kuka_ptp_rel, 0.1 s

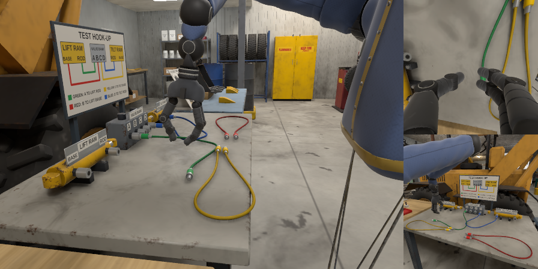R joints 115 23 -117 124 -62 1 1, 634 -22 116, 14 5 -99, -98 -11 -14, 27, tips 0 -26 176, 15 24 178, -15 24 178. Torso joints 680. Base. Camera 332 758 354, 28 -92 -27, -96 -28 -2

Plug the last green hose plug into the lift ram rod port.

PTP_REL {A1 -1.05, A2 -1.76, A3 0.02, A4 -1.16, A5 -0.40, A6 2.24, A7 -1.67}
